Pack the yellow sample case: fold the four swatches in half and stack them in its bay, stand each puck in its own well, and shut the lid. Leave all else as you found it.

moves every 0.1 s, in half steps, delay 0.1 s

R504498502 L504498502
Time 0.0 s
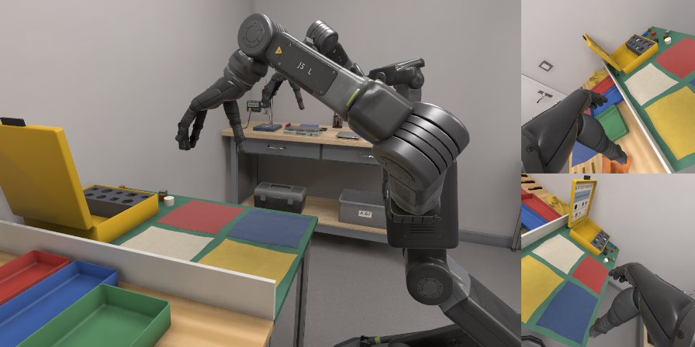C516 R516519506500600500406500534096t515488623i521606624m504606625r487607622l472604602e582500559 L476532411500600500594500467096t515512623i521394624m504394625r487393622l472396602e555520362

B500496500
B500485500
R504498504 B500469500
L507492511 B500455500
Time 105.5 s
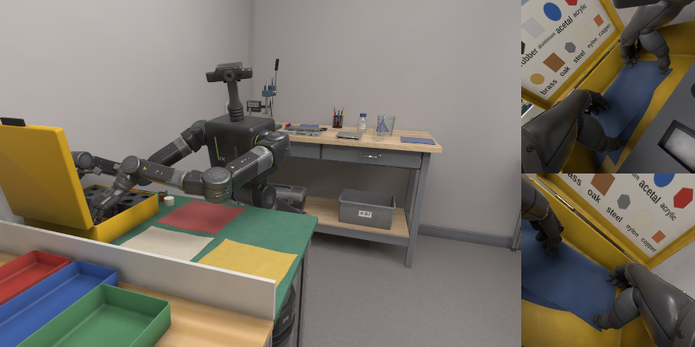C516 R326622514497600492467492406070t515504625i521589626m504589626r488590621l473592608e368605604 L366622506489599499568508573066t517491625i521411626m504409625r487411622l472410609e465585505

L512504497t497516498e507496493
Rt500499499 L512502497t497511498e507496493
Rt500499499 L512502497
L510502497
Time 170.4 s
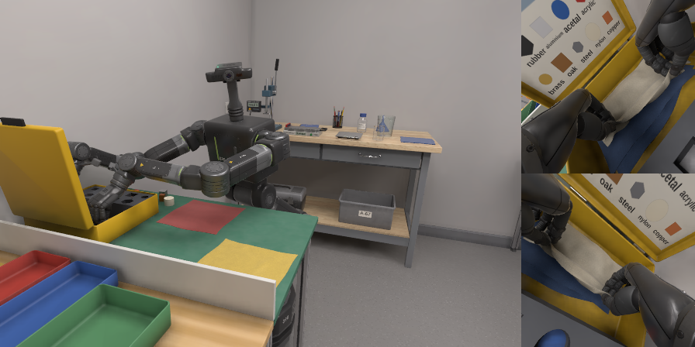C516 R331619523507598519468520407000t516545622i520559625m504558625r488553621l472555609e364596602 L365620501490599496562509578000t515461625i518447626m504452626r487453621l472451609e464579505

L494496477493500505500
L494498479496500504500
L496500481496500504500
L497498486
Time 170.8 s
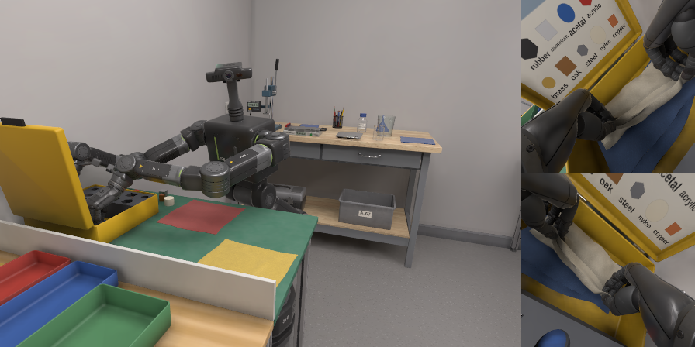C516 R331619523507598519468520407000t516545622i520559625m504558625r488553621l472555609e364596602 L363620497488599493562514577000t515461625i518447626m504452626r487453621l472451609e464579505

L501498490498498502500
hold
L502498500
hold
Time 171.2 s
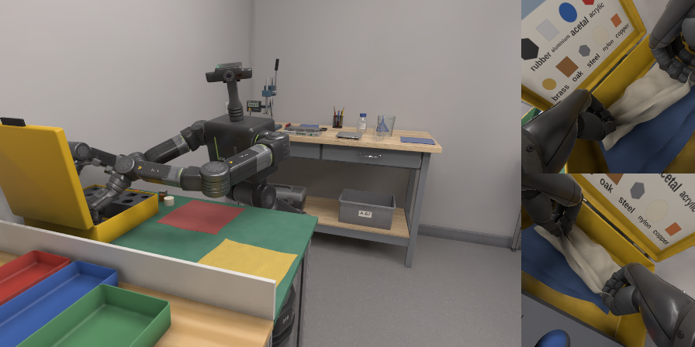C516 R331619523507598519468520407000t516544622i520559625m504558625r488553621l472555609e364596602 L363620495486599491561515577000t515461625i518447626m504452626r487453621l472451609e463580505

hold
L504496502t502477491
L506494505502502498500t502482493i501512495m500505497r500498500l500499500
L507492507504502496500t501495497i502502498m500496498r500492501l500493500
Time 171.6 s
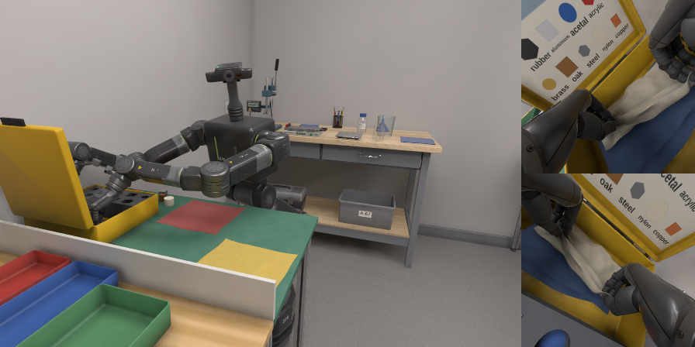C516 R331619523507598519468520407000t516544622i520559625m504558625r488553621l472555609e364596602 L363620495487599492562515577000t515461625i519447626m504452626r487453621l472451609e463579505

L509490509506500497500t500497499i502501499m500496499r500494500l500494500
L509490511506500497500t500505500i502495499m501490500r500492500l500492500
L509494511506500497500t499503500i501497499m501494500r500496500
L509498509t499509500i501491499m501490500r500492500l500493500
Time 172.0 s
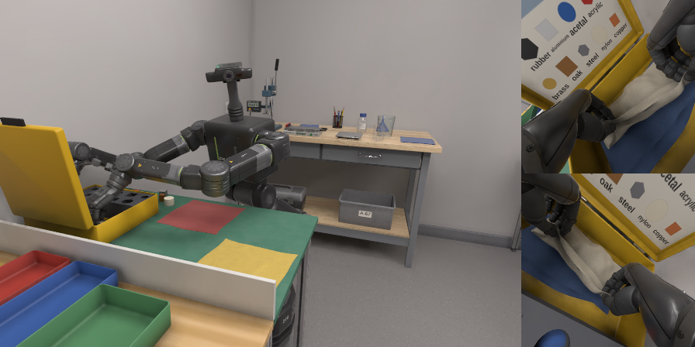C516 R331619523507598519468520407000t516544622i520559625m504558625r488553621l472555609e364596602 L364619497490599496562509578004t515463624i521444625m504443625r487444621l472442609e463579505

L507502509t500511500i500489500m500489500r500490500l500488500
L506508505t500515500i500485500m500486500r500485500l500488500
L504510502t500514500i499487501m499487500l500485500
L504510500t500509500r500490500
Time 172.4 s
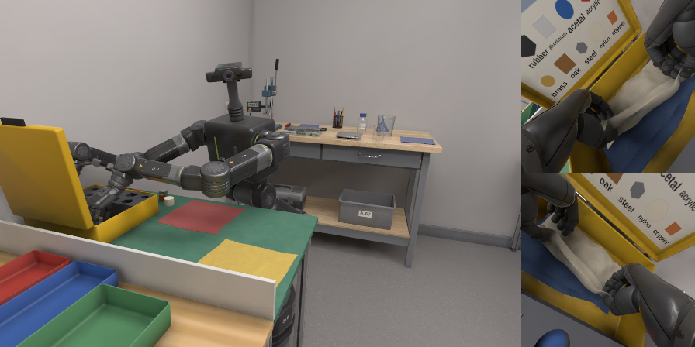C516 R331619523507598519468520407000t516544622i520559625m504558625r488553621l472555609e364596602 L365620498490599497562509578033t515477624i521429625m504429625r487430621l472428609e464580505

L502508500m500496500r500494500
hold
hold
hold
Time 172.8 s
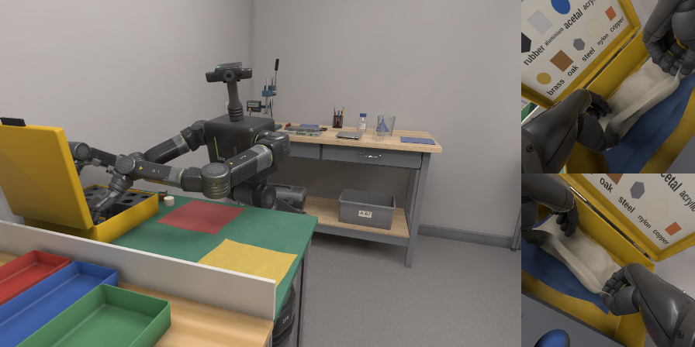C516 R331619523507598519468520407000t516544622i520559625m504558625r488553621l472555609e364596602 L365622498490599497562509578041t515481624i521425626m504425625r487424621l472422609e464581505

L504488502
L504480504t500497500i500502500m500502500r500503500l501503500e496484500
L505474507500496498500t501494499i500503499m500501500r500506500l501506500
L507474513502494496500t501488498i500506499m500502500r500506500
L510480521t500498500i500502500r500501500l500501500
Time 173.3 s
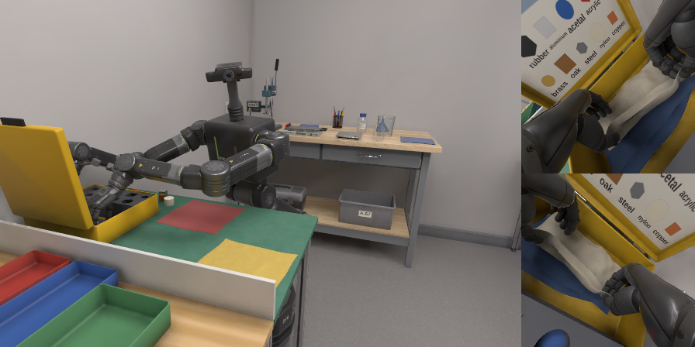C516 R331619523507598519468520407000t516544622i520559625m504558625r488553621l472555609e364596602 L365618499491600497561508579036t515478624i521428625m504426625r487428621l473426609e463578505

L511486525502498500500t499498501i500503501m500505501r500504500l500504500
L511498525t499500501i500503500m500504500r500504500
L512506523t500497500i500505500m500505500
L509514515t500498500i500502500m500501500r500505500l500504500
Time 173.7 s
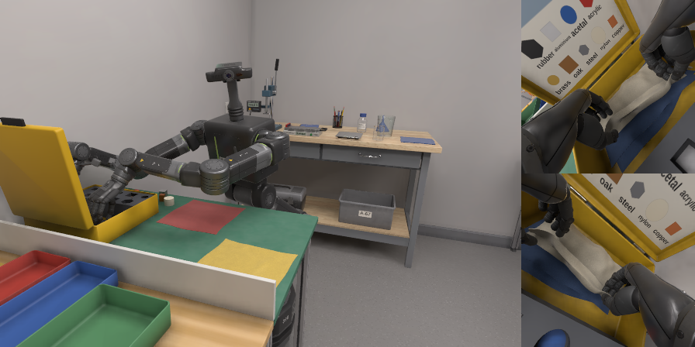C516 R331619523507598519468520407000t516544622i520559625m504558625r488553621l472555609e364596602 L367617504491600498560507580028t515474624i521432625m504430625r487433621l473431609e463578505

L505520507t501492498i500504499m500502499l500504500
L502520500t501500500i500501500m500501500r500501500l500501500
L502516500t500494498i500504499m500503499r500502500l500503500
L502508500t499503501i501499500m500501500r500497500l500498500
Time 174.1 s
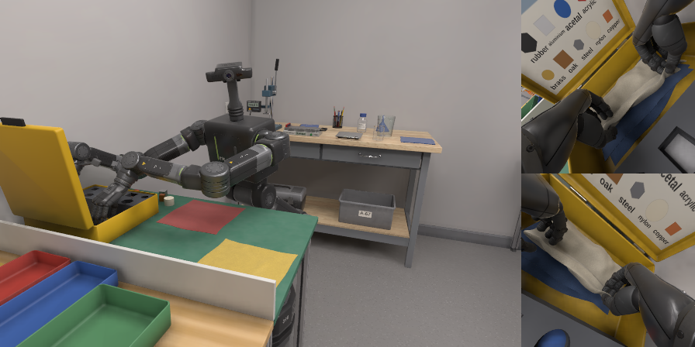C516 R331619523507598519468520407000t516544622i520559625m504558625r488553621l472555609e364596602 L367621506492600498560507580021t516470623i520435625m504432625r487436621l473434609e464581505

Lt500498500i500501500r500502500l500502500
Lt500494499i500503500m500501500
Lt500502501i500499501m500501501r500498500l500498500
hold
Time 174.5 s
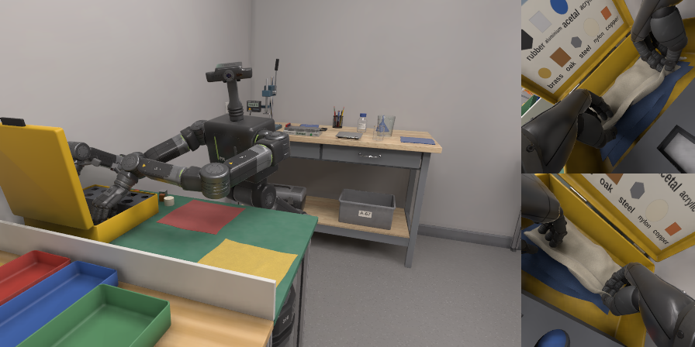C516 R331619523507598519468520407000t516544622i520559625m504558625r488553621l472555609e364596602 L367622506491600498560507580016t515466623i521437625m504434625r487437622l472435609e464581505

hold
L502498498496500502500t500501500i500501500m500502500r500501500l500501500
L500500498494500503500t500497500i500504500m500503500r500503500l500503500
L498500496496500504500t500496499i500502499m500501499r500507500l500507500
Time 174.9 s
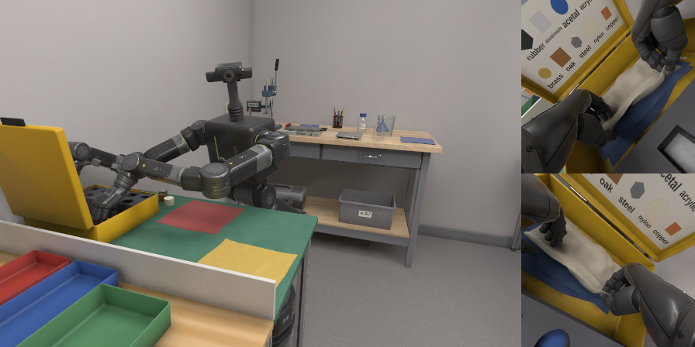C516 R331619523507598519468520407000t516544622i520559625m504558625r488553621l472555609e364596602 L367622505491600496560508580020t515471624i521436626m504435626r487434622l472433609e464581505

L499498494t501491498i500504499m500502499r500506500l500506500
L499498494t500496500i500505500m500505500r500504500
L499496494i500503501m500504501r500505500l500505500
L498496496t499500501i500504500m500504500r500505500l500505500
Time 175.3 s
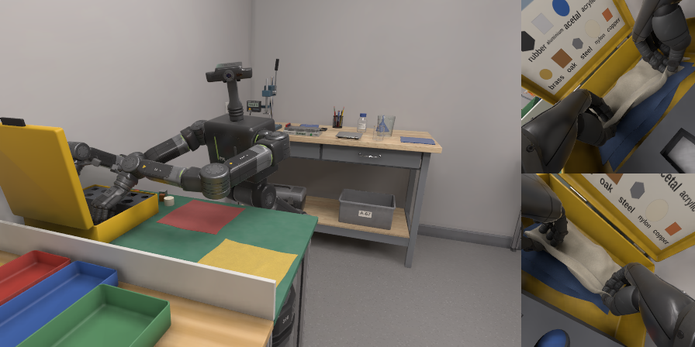C516 R331619523507598519468520407000t516544622i520559625m504558625r488553621l472555609e364596602 L366622504490599495560510580009t516464624i521441625m504439625r487441622l472439609e463581506

Lt500497501i500506500m500505500r500505500l500506500
L502496498t500496500m500506500r500505500l500506500
Lt500495500i500505500r500505500l500506500
Lt500494499i500506499m500506499r500506500l501505500
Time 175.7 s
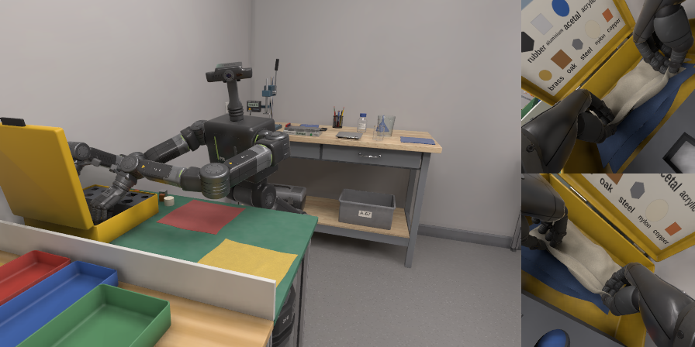C516 R331619523507598519468520407000t516544622i520559625m504558625r488553621l472555609e364596602 L366622504490599495560510580002t515462625i521446626m504445626r487447622l472447610e463581506

L502498500t500495500i500506499m500506500r500505500
Lt500493499i500506498m500506499
Lt500497499m500506499
Lt500488496i499507498m500504498
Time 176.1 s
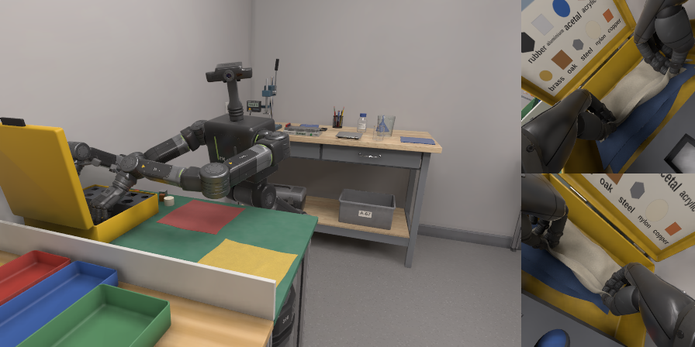C516 R331619523507598519468520407000t516544622i520559625m504558625r488553621l472555609e364596602 L366622503490599495560510580000t516462626i522448626m504448627r487453622l473451610e463581506

R502492498 L504494500502500502500t501480493i498510497m500505497
R501486494496500502500 L504484498504500502500t502474490i498513495m501506496
R499478492494500501500 L504476496506500503500t502475490
R499474490492500503500 L503470494508500505500
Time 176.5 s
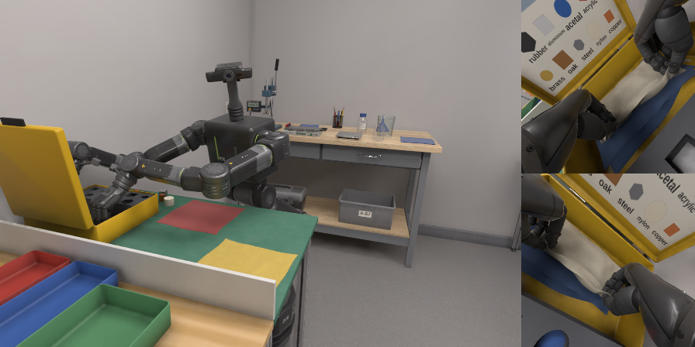C516 R331618522506598517468518407000t516544622i520559625m504558625r488553621l472555609e364595601 L366620503489599497560509580000t515461625i520449626m504450626r487453622l473451609e464580505

R497470488492500503500 L502468496510500505500i499513495m500506497e505484490
R497470486492500503500 L502466496510500503500
R497468488492500503500 L503464494506500503500
R499466488492500503500 L503462494504500502500
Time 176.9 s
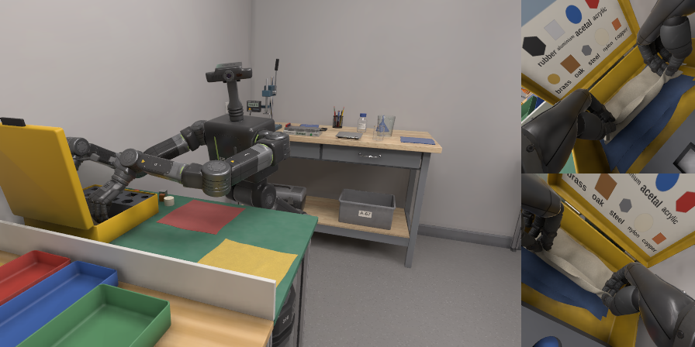C516 R329613519505599512468512406000t516545622i520559625m504558625r488553621l472555609e364594600 L366614502486599503559506580000t515461625i520449626m504450625r487453622l473451609e465577503

R499464488492500503500 L503462494504500500500
R499462488492500503500 L503460494
R499462490492500503500 L501460494
R499462490492500503500 L500458496
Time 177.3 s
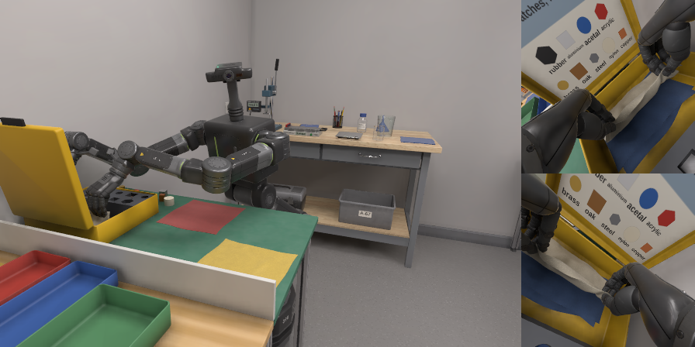C516 R328606516502600506467506406000t516545622i520559625m504558625r488553621l472555609e363591599 L366607501486599505559504580000t515461625i520449626m504450625r487453622l473451609e465573503

R499462490494500503500 L502460496
R499462490494500503500 L502460496
R501464492494500501500 L503462494502500500500
R501466494494500501500 L503464494
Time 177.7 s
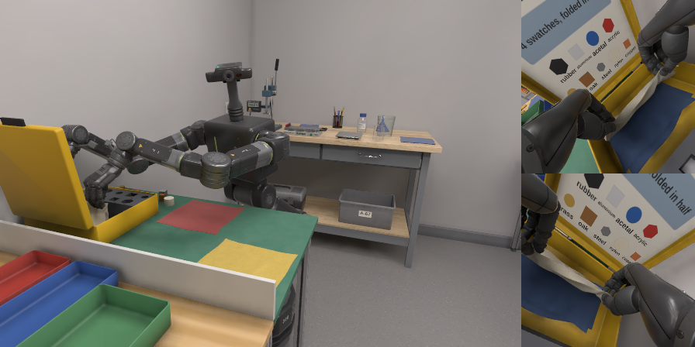C516 R328599514501600501467501405000t516545622i520559625m504558625r488553621l472555609e363588597 L365599500486599505559504580000t515461625i520449626m504450625r487453622l473451609e464570503

R501466494496500502500 L502464496
R501470494496500504500 L502468498500502500500
R502472496496500502500 L502470498
R502474498496500502500 L502474496e496478502
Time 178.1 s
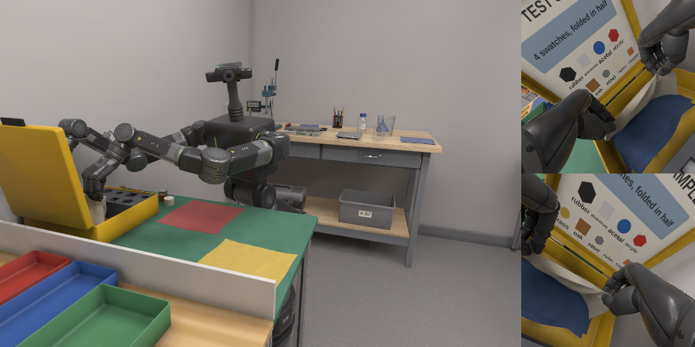C516 R327593513499600497467497405000t516545622i520559625m504558625r488553621l472555609e363585596 L365593499486599506560504580000t515461625i520449626m504450625r487453622l473451609e463566503

R502480500 L502482498
R502490500 L502490498
hold
hold
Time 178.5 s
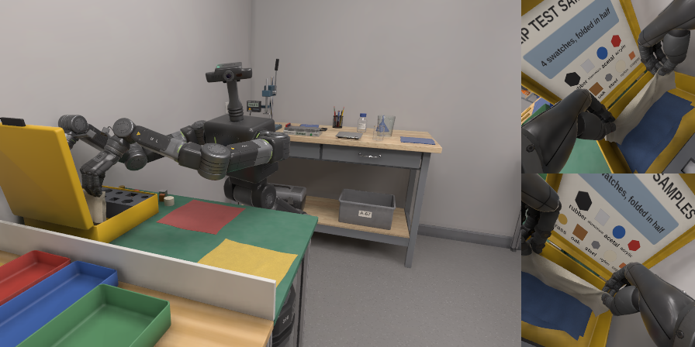C516 R327590512499600496468496406000t516545622i520559625m504558625r488553621l472555609e363584596 L365590499487599506560503580000t515461625i520449626m504450625r487453622l473451609e463564503

hold
hold
hold
hold
